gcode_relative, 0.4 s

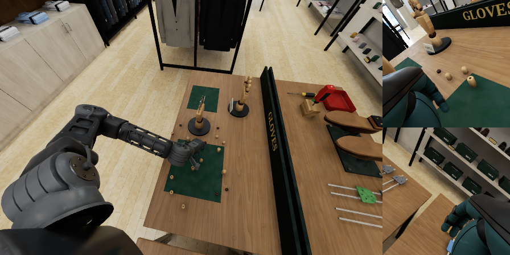R 422 -458 1123, 0 1 -100, 76 -65 -1, 56, tips 15 11 124, 24 82 125, 6 82 125, -10 41 66. L 422 274 820, 11 -7 -99, -93 -35 -8, 18, tips 15 -24 124, 15 -70 125, 6 -43 74, -10 -40 66. Base. Head 53 56. Camera 203 57 1522, 34 45 -83, 80 -60 0

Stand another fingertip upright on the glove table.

T1 G91 G1 X0.0 Y0.0 Z0.0 A0.0 B0.0 C0.0 S55.7
T2 G91 G1 X-63.1 Y16.8 Z0.3 A13.4 B6.2 C-5.1 S18.0
